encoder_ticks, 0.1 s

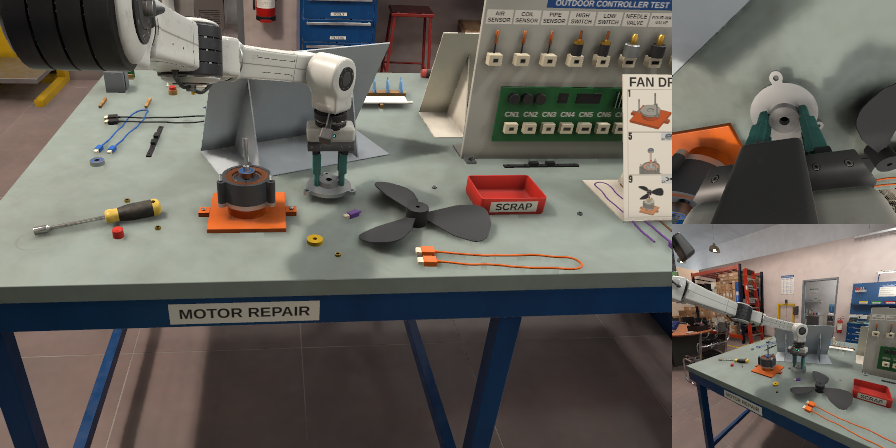R joints -11 69 89 40 -76 -75 -44, 931 -163 916, 0 0 -100, 22 -98 0, 42. Torso joints 565. Base. Camera -205 -300 1479, 86 9 -51, 12 -99 4
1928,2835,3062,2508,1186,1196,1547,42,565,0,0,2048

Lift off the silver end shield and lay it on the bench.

1939,2823,3058,2482,1192,1211,1560,32,565,0,0,2048
